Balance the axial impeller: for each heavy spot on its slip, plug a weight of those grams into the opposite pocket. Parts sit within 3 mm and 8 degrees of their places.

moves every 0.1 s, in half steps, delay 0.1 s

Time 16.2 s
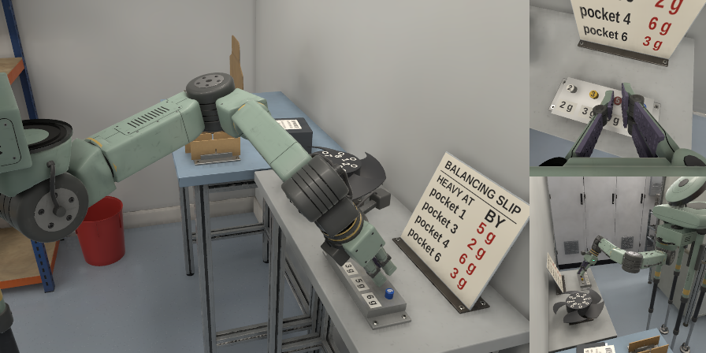C527 R550620402553579531550500414012e476567464

R500478500
R499462502
R497450510
R492436529
R486430552
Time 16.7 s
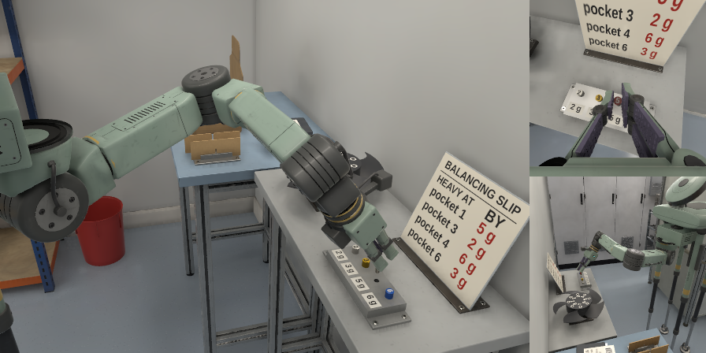C527 R550611404553579531550500413012e475563464

R482434576
R478446589
R477462595
R475470601
R475478603
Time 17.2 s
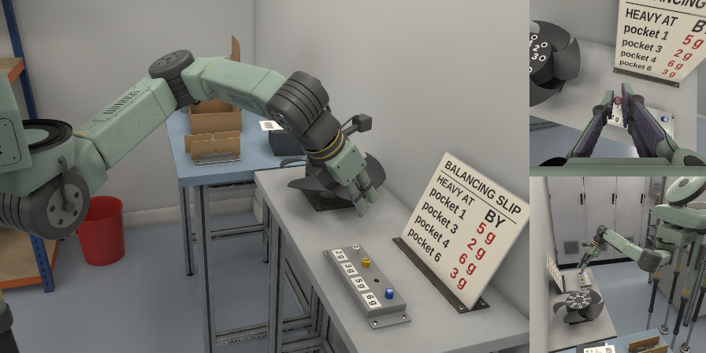C527 R544596426553579531550500413012e458559475

R475484603
R475488603
R474492605
R474496605
R474496605e430530521
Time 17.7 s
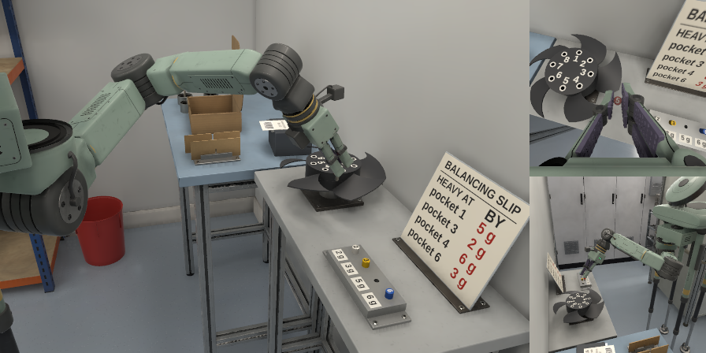C527 R537592454553579531550500413012e435563486

R476498597
R479502587
R485502564
R489500543
R494500523
